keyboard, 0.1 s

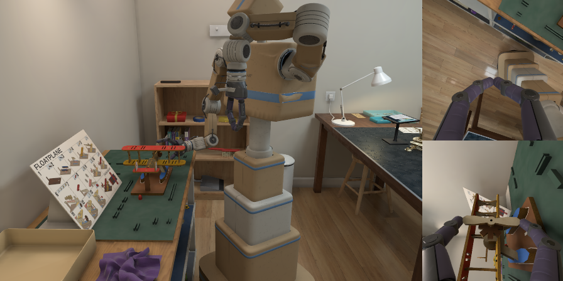R -268 566 1536, -83 -1 -55, -1 100 0, 95, tips 0 -58 147, 0 53 147. L 77 280 993, 0 100 0, -48 0 88, 0, tips 0 9 145, 0 -5 146. Base. Camera 667, 0 31 95, 100 1 0

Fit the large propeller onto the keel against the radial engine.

R> s1 x15
